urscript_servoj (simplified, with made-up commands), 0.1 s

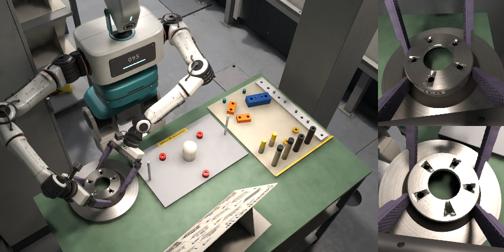R joints 106 67 -122 82 -50 78 -101, 438 -355 40, -13 49 -86, 97 25 0, 128. L joints 95 -8 -112 85 -110 25 37, 418 -280 39, 18 -69 -70, -97 -26 1, 127. Torso joints 373. Base. Camera 1218 -508 1414, -49 37 -79, 56 83 3
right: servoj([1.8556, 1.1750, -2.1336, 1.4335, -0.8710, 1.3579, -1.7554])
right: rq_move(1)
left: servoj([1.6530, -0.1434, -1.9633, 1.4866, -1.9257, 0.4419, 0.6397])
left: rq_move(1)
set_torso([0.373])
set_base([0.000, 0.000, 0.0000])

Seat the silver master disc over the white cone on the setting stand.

right: servoj([1.8731, 1.1802, -2.1181, 1.4484, -0.8265, 1.3892, -1.7512])
right: rq_move(20)
left: servoj([1.6574, -0.1332, -1.9278, 1.4963, -1.9890, 0.4296, 0.6878])
left: rq_move(20)
set_torso([0.374])
set_base([0.000, 0.000, -0.0003])
